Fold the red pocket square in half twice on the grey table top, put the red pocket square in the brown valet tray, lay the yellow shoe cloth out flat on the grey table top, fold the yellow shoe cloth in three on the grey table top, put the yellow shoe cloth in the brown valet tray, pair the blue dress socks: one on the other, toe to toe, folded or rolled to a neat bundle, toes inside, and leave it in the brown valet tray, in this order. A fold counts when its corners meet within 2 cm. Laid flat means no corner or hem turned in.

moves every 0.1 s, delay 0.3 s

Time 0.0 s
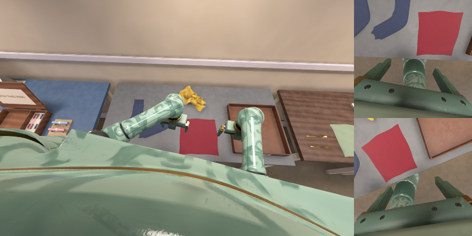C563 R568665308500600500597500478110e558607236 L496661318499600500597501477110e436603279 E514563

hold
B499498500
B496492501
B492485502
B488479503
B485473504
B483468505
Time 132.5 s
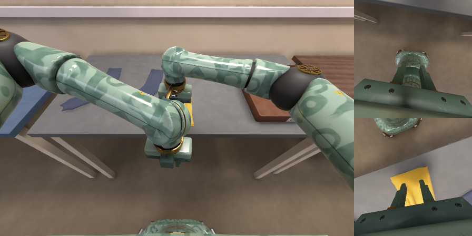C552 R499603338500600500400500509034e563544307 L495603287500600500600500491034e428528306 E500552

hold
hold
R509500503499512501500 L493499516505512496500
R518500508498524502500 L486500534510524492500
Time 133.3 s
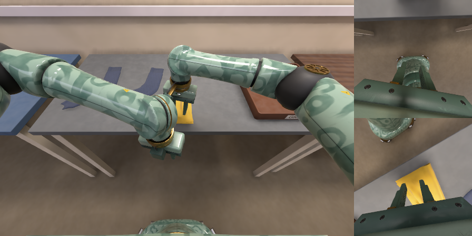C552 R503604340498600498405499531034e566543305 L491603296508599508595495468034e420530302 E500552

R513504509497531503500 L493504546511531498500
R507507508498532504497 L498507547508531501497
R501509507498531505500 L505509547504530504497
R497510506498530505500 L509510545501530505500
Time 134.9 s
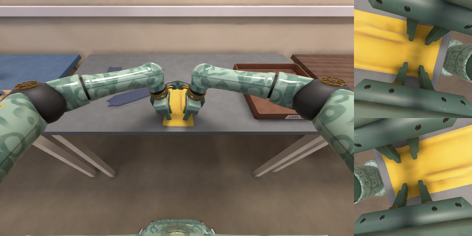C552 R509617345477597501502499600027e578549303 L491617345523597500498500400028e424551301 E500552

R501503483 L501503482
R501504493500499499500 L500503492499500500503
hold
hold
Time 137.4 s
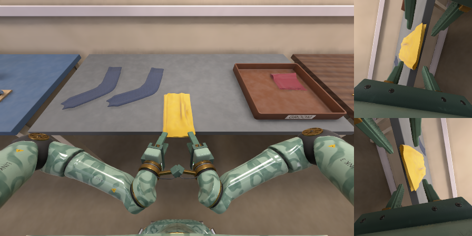C552 R512616316475526593501404527049e589576288 L489616316524526593501596473049e410578284 E500552

hold
hold
R503504509500500500511 L502504510500500500511
R505508519 L505508520e508493509
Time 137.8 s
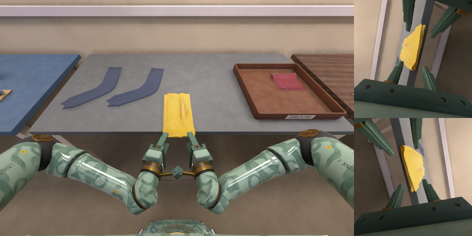C552 R512617317476525594500403526049e589576287 L489617316524525594500597474049e411579284 E500552

R504506524 L504506524e507489511
R501501522500500500480 L501501521500500500480e503489509
R500494509 L499494509
R500489497500500500481 L500489497500500500475
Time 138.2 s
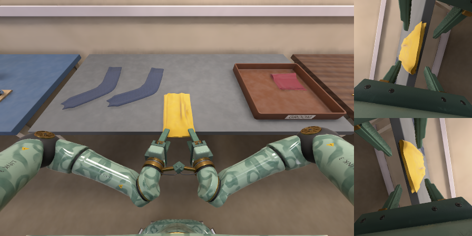C552 R513619322476525594500403525060e589575289 L490619322524525594500597475060e412577285 E500552

R500489495 L500489494
R500493497500500500487 L500493497500500500487
R500499500 L500500500
R500504500500500500487 L500504500500500500493
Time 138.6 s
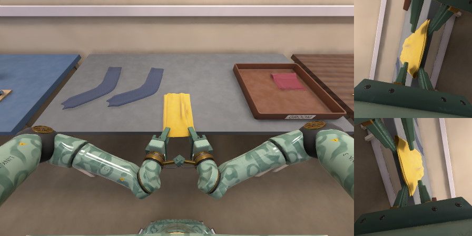C552 R513616325476525594500403525026e589571290 L490616325524525594500597474026e412575288 E500552

R500506499 L500506499500500500493
R500506498 L500506499
hold
L500502499
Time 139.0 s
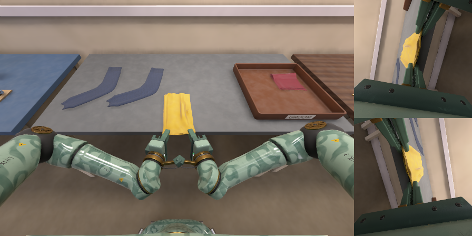C552 R513617325476525594500403526003e590571290 L490616325524525594500597474004e412575287 E500552

hold
hold
R500483506491500500500e506478510 L500483506490500500500e493481510
R500465512482500500500e513457516 L500464511482500500500e487463517
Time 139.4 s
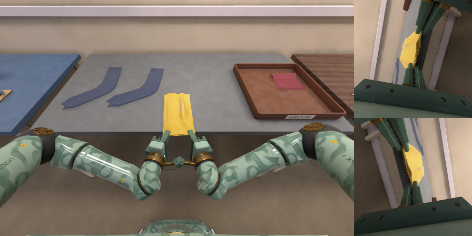C552 R513618325476524594500403525003e589572290 L490617325524524594500597475004e413576287 E500552

R500455514478499500500e516447515 L500454513479501500500e486453517
R500454512479499500500e514447512 L500455513479501501500e488452515
R500454513480500500500e510446509 L500455514480500501500e492451513
R500455515481500500500e508446505 L500455515481500500500e494450510
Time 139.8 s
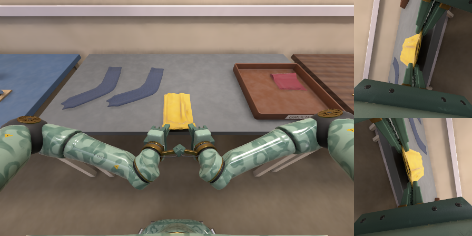C552 R513608328476540589500409541003e592564293 L490608328524539589501591459004e410568290 E500552

R500456516483500500500e507449501 L500454517483500500500
R500456517484500500500e503453499 L500455518484500500500
R500455519485500500500 L500455519485500500500
R500456519485500500500 L500456520486500500500
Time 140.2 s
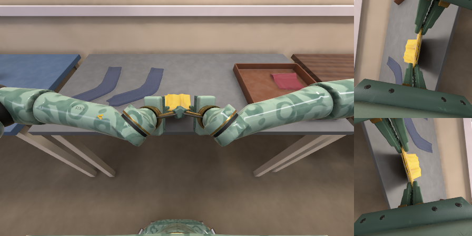C552 R513589334475563574499424565003e597541297 L490589334524563574500576435004e406547295 E500552

R500456519486500500500 L500455520486500500500
R500456519486500500500 L500455520486499500500
R500456520486500500500 L500456520487499501500
R500456520486500500500 L500456520487500500500
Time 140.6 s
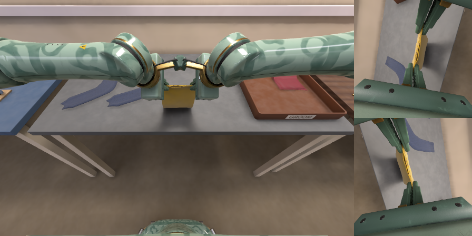C552 R513570343476577559499440580003e598522296 L490569343524577559500560420004e406529296 E500552

R500456519487500500500 L500456520486500500500
R499459517488500500500 L500458518487500500500
R500474510492500500500 L501473511493500500500
R500490503
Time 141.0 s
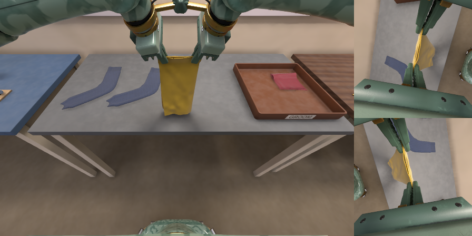C552 R513551352476588542499457590003e592511296 L490550352524587542500543410004e412516297 E500552

hold
hold
hold
hold
